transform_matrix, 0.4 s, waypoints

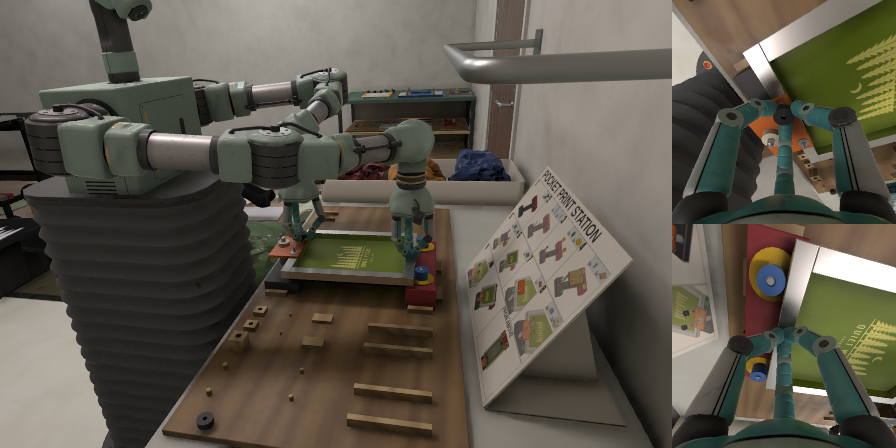R 625 11 98, 1 0 -100, -95 31 -1, 0, tips 0 -7 147, 6 3 147, -5 3 147. L 365 64 106, 0 0 -100, 100 7 0, 18, tips 0 17 146, 14 -9 147, -15 -7 146. Base. Camera 661 -829 521, -21 90 -39, 98 21 -6
right matrix: -0.306 -0.952 0.008 0.625 -0.952 0.306 0.002 0.011 -0.004 -0.007 -1.000 0.098; gripper: 0.000; thumb: 0.000 -0.007 0.147; index: 0.006 0.003 0.147; middle: -0.005 0.003 0.147
left matrix: -0.070 0.998 0.000 0.365 0.998 0.070 -0.002 0.064 -0.002 0.000 -1.000 0.106; gripper: 0.018; thumb: 0.000 0.017 0.146; index: 0.014 -0.009 0.147; middle: -0.015 -0.007 0.146
base: 0.000 0.000 0.000

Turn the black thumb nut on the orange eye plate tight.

right matrix: -0.305 -0.952 0.005 0.625 -0.952 0.305 0.000 0.011 -0.001 -0.005 -1.000 0.093; gripper: 0.013; thumb: 0.000 0.009 0.138; index: -0.015 -0.008 0.133; middle: 0.016 -0.009 0.132
left matrix: 0.865 0.502 -0.003 0.366 0.502 -0.865 0.002 0.065 -0.002 -0.004 -1.000 0.107; gripper: 0.003; thumb: 0.000 0.004 0.140; index: -0.004 0.003 0.135; middle: 0.004 0.001 0.136
